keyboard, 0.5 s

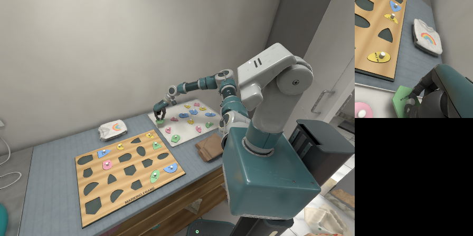R -110 664 884, 1 100 1, -98 1 -19, 1, tips 15 35 124, 16 58 126, 6 44 67, -10 40 59, -21 41 53. Base. Camera 735, 1 60 80, 100 -2 0

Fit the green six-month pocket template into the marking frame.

> a38 r13 s112 q17 x1 middle 0 0 -2 ring 0 1 -1 little 0 1 -1
